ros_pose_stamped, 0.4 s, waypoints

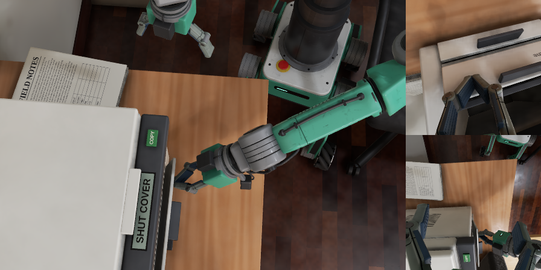R 487 -247 331, 0 0 -100, 0 100 0, 116. L 697 -166 129, 40 -65 -65, 90 41 13, 0. Camera 951 -14 1233, -32 -12 -94, -35 94 0
right_pose: {position: {x: 0.4874, y: -0.2469, z: 0.3311}, orientation: {x: 0.000, y: -1.000, z: 0.000, w: 0.001}}
right_gripper: {position: 0.1160}
left_pose: {position: {x: 0.6971, y: -0.1659, z: 0.1291}, orientation: {x: 0.512, y: 0.749, z: -0.173, w: 0.383}}
left_gripper: {position: 0.0000}

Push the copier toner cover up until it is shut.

right_pose: {position: {x: 0.4875, y: -0.2469, z: 0.3310}, orientation: {x: 0.000, y: -1.000, z: 0.000, w: 0.000}}
left_pose: {position: {x: 0.7007, y: -0.1784, z: 0.1305}, orientation: {x: 0.512, y: 0.749, z: -0.173, w: 0.384}}
left_gripper: {position: 0.0001}
